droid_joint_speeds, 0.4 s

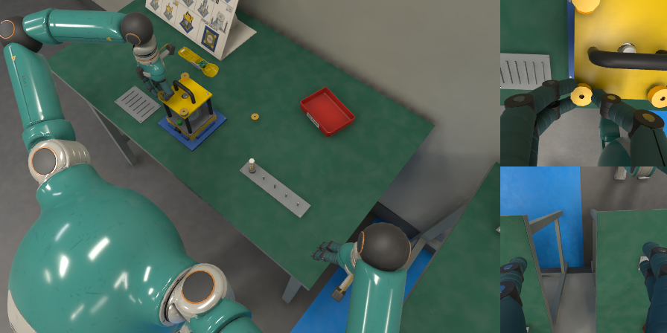R joints 115 127 -55 119 122 -108 -62, 322 -427 203, 1 1 -100, 0 100 1, 126, tips 0 -75 146, 12 74 147, -12 74 147. L joints 147 92 -92 121 -64 94 -33, 420 256 151, 0 0 -100, -3 -100 0, 14, tips 0 16 145, 12 -15 146, -12 -15 146. Torso joints 322. Base. Camera 98 -376 968, 33 31 -89, 65 -76 -2

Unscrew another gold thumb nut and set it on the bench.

[0.00, 0.00, 0.00, 0.00, 0.00, 0.00, 0.00, 0.00, 0.000, 0.000, 0.000, 0.000, 0.000, 0.000, 0.000, 0.000, 0.000, 0.07, 0.00, -0.09, -0.02, 0.01, -0.02, 1.71, 1.00, 0.000, 0.009, 0.004, 0.000, -0.008, 0.004, 0.000, -0.006, 0.002, 0.000, 0.000, 0.000, 0.000]
